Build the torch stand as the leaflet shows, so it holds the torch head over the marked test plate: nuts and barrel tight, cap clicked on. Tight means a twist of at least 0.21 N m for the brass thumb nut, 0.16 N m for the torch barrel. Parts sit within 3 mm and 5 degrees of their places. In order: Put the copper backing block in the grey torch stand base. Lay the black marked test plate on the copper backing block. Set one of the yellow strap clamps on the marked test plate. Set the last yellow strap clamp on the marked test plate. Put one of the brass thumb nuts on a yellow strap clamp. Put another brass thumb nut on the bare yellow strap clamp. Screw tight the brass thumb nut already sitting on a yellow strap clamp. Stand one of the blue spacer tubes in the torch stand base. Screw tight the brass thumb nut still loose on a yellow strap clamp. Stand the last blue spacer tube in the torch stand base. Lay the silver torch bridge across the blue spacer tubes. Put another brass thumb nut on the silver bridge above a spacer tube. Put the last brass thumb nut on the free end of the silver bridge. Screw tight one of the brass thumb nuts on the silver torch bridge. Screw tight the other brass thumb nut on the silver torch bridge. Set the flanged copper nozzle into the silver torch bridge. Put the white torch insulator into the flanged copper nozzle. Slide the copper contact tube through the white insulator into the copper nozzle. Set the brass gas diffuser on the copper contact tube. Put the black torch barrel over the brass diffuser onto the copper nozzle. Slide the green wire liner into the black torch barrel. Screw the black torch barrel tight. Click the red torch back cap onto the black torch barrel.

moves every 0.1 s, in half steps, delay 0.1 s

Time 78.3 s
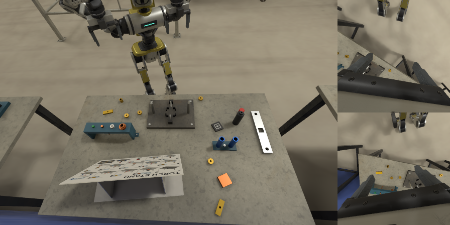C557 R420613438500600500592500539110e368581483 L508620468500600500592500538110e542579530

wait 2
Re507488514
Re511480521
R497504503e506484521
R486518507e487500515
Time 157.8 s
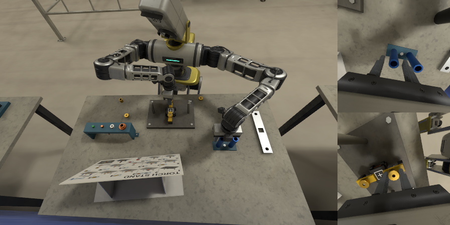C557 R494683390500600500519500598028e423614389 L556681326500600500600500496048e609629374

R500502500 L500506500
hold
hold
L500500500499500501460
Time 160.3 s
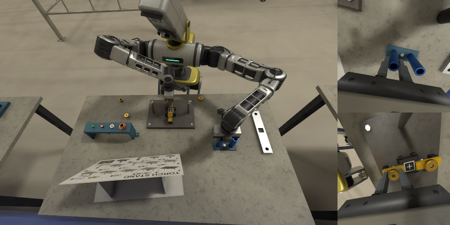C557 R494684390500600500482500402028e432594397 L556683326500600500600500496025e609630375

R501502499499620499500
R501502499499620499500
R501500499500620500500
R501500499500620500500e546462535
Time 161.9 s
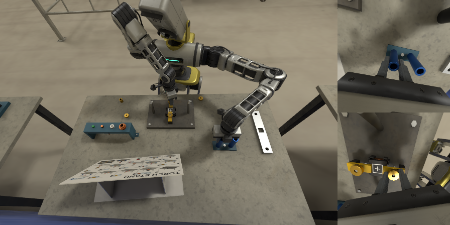C557 R494685390500600500466500594033e455574415 L556683326500600500600500496025e609630374

R500500500500384500500
R500500500499382501500
R500500500499384501500
R500500500500384500500
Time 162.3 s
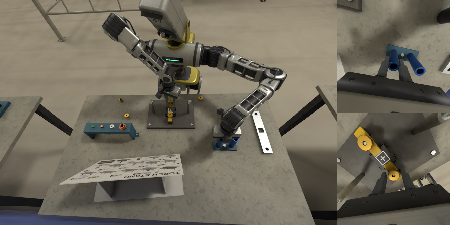C557 R494685390500600500407500536038e445579407 L556683326500600500600500496025e609630374

R500500500500384500500
R500500500500384500500
R500500500500384500500
R500500500500384500500
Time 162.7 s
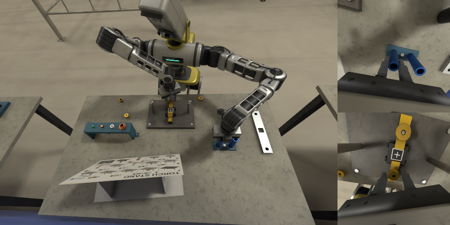C557 R494685390500600500412500453038e436587401 L556683326500600500600500496025e609630374

R500502500500384500500e478536480
R500502500500384500500
R500500500500382500500
R500500500500382500500
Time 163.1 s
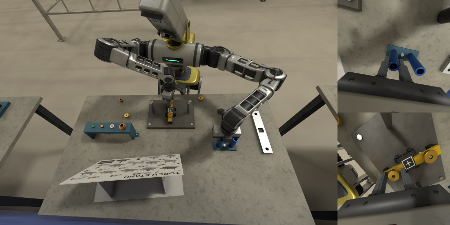C557 R494685390500600500468500405038e431596396 L556683326500600500600500496025e609630375

R500500500500384500500e485528487
R500500500500384500500
R500500500500384500500
R500500500500384500500e491528489
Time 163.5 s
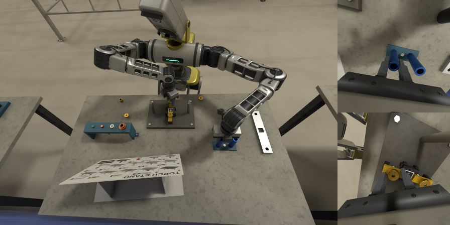C557 R494685390500600500552500414038e427603393 L556683326500600500600500496025e609630374

R500500500500382500500
R500500500500382500500
R500502500500384500500e494524492
R500500500499384501500
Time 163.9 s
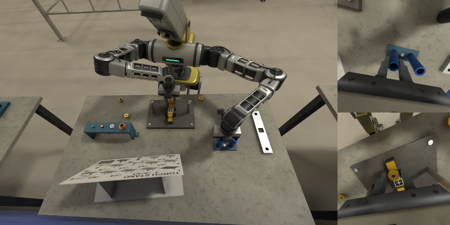C557 R494685390501600500600499495038e425609390 L556683326500600500600500496025e609630374

R500500500499382501500
R499500501500398500462
R500502500500480500500e500502500
R500500500500570500500
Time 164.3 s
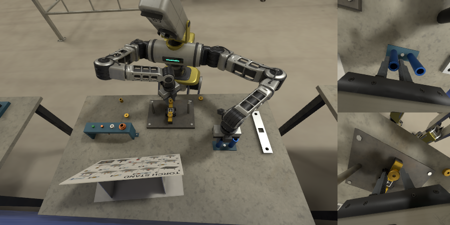C557 R494685390501600500577499564029e423614389 L556683326500600500600500496025e609630374

R500500500501614501500
R500500500500622500500e509472508
R500500500500620500500
R500500500500620500500
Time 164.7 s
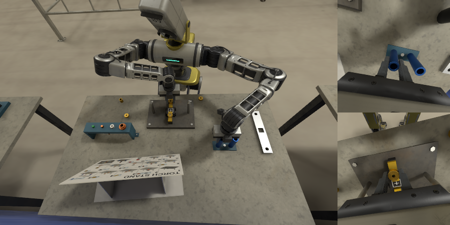C557 R494685390500600500599500489029e425610390 L556683326500600500600500496025e609630374

R500500500500622500500e512470511
R500500500500622500500
R500500500500620500500
R500500500500620500500e515466513
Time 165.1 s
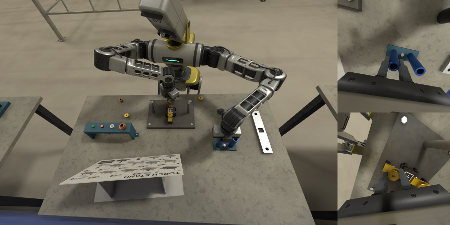C557 R494685390500600500553500415029e427604392 L556683326500600500600500496025e609630374

R500500500500620500500
R500500500500620500500
R500500500500620500500e521464519
R500500500500620500500
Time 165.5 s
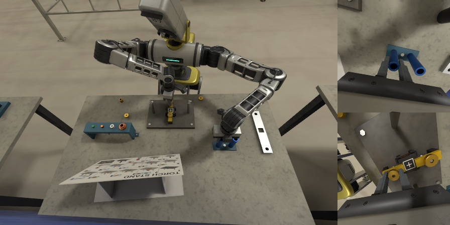C557 R494685390500600500468500405029e430597395 L556683326500600500600500496025e609630374

R500500500500622500500
R500500500500622500500e531460525
R500500500500620500500
R500500500500620500500
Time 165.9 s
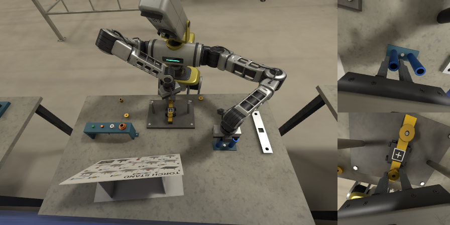C557 R494685390500600500406500466029e435589400 L556683326500600500600500496025e609630374

R500500500500620500500
R500500500500620500500
R500500500500620500500
R500500500500620500500
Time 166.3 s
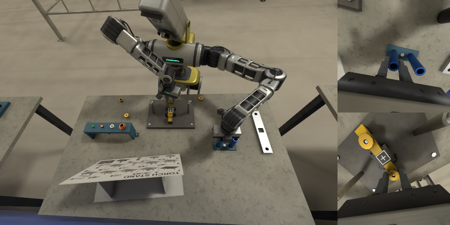C557 R494685390500600500414500551029e443581406 L556683326500600500600500496025e609630374

R500500500500620500500
R500500500500620500500
R500500500500620500500e547482534
R500500500500612500500e527492518
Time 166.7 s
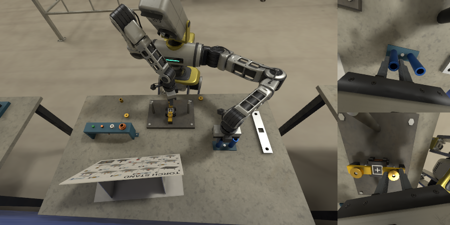C557 R494685390501600500475500597029e453575414 L556683326500600500600500496025e609630374

R500500500500570500500
R500500500500526500500
Re498502496
hold
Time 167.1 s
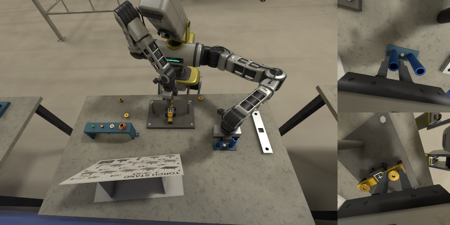C557 R494685390500600500528500596029e457574416 L556683326500600500600500496025e609630374

hold
R500500500500450500510
R500500500500402500509
R500500500500382500500
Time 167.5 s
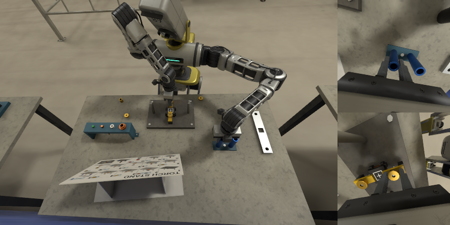C557 R494685390500600500516500599030e455574415 L556683326500600500600500496025e609630374

R500500500499380501500
R500500500499380501500
R500500500500380500500
R500500500500380500500
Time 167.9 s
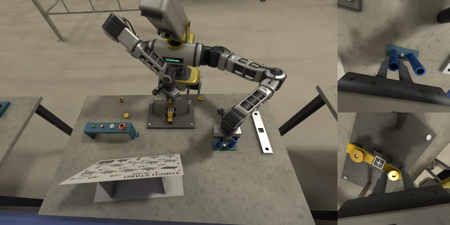C557 R494685390500600500433500575038e445580407 L556683326500600500600500496025e609630374

R500500500500382500500
R500502500500382500500
R500502500500382500500
R500500500500380500500
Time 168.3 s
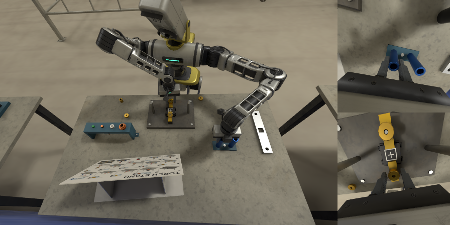C557 R494685390500600500401500485038e436588400 L556683326500600500600500496025e609630374

R500500500500380500500
R500500500500380500500
R500500500500380500500
R500500500500382500500e485530487
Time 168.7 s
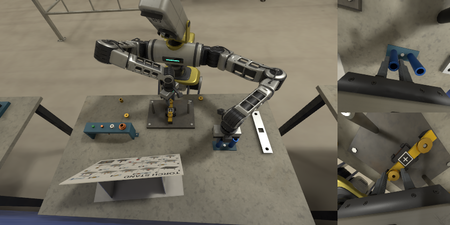C557 R494685390500600500440500420038e430597395 L556683326500600500600500496025e609630374

R500500500500382500500
R500500500500380500500
R500502500500380500500e488528489
R500500500500380500500
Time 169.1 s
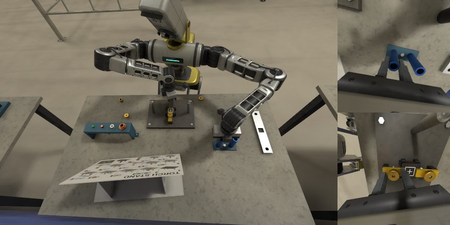C557 R494685390500600500535500406038e427604392 L556683326500600500600500496025e609630375

R500500500500380500500
R500500500500380500500e492526491
R500500500500380500500
R500500500500380500500
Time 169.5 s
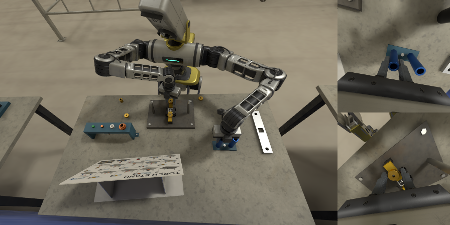C557 R494685390500600500595500468038e425610390 L556683326500600500600500496025e609630374

R499502501500380500500e497522495
R500502500500380500500
R500500500500398500462
R500500500500480500500
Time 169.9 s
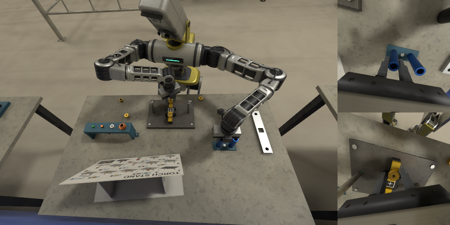C557 R494685390500600500590500543038e423615389 L556683326500600500600500496025e609630374

R500500500500568500500e504482504
R500500500500612500500
R500500500500620500500
R500500500500620500500
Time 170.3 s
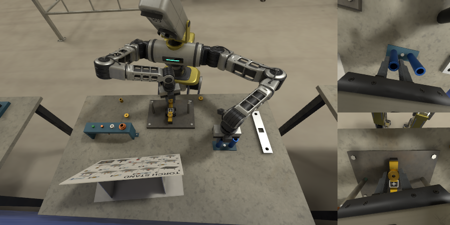C557 R494685390500600500600500507028e424613389 L556683326500600500600500496025e609630374

R500500500500622500500e508470509
R500500500500622500500
R500500500500620500500
R500500500500620500500e510472509
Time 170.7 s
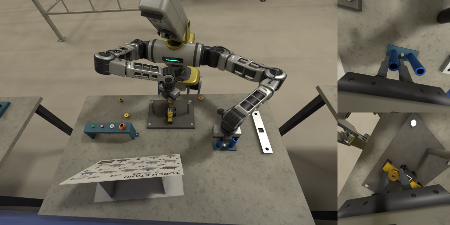C557 R494685390500600500568500427028e425608391 L556683326500600500600500496025e609630374

R500500500500620500500
R500500500500620500500
R500500500500622500500e516466515
R500500500500622500500
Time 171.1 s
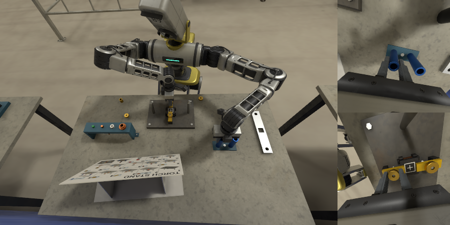C557 R494685390500600500487500401028e427603393 L556683326500600500600500496025e609630374

R501500499500620500500
R501500499500620500500e521464519
R501500499500620500500
R501500499500620500500
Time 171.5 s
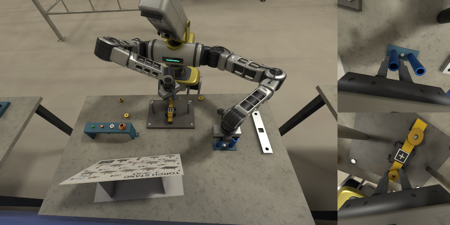C557 R494685390500600500414500448028e432595396 L556683326500600500600500496025e609630374

R501500499500620500500
R501500499500622500500e534458528
R501500499500622500500
R500500500500620500500
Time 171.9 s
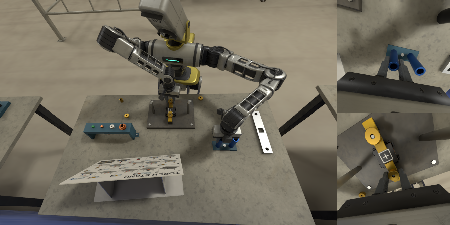C557 R494685390500600500406500535028e438587401 L556683326500600500600500496025e609630374

R500500500500620500500
R500500500500620500500
R500500500500620500500
R500500500499620501500
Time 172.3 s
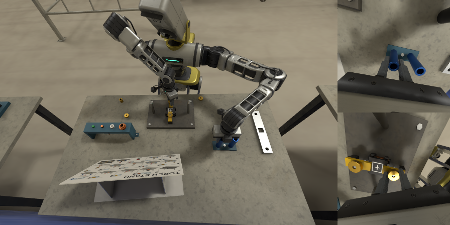C557 R494685390501600500468500595028e446579408 L556683326500600500600500496025e609630374

R500500500499612501500
R500500500500570500500
R500500500500526500500
hold
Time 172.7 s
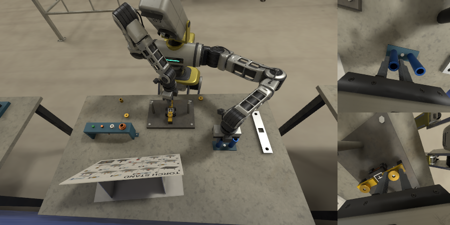C557 R494685390500600500532500595028e456574415 L556683326500600500600500496025e609630374

hold
R500500500500452500510
R500500500500406500500
R500500500500388500500
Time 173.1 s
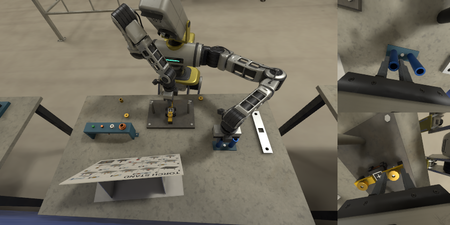C557 R494685390500600500510500600038e454575414 L556683326500600500600500496025e609630374

R500500500500388500500
R500500500499388501500
R499500499499388501500
R500500500500388500500
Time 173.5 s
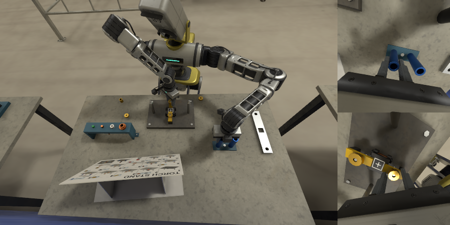C557 R494685390500600500433500574038e445580407 L556683326500600500600500496025e609630374

R500500500500388500500
R500500500500388500500
R500500500500388500500
R500500500500388500500
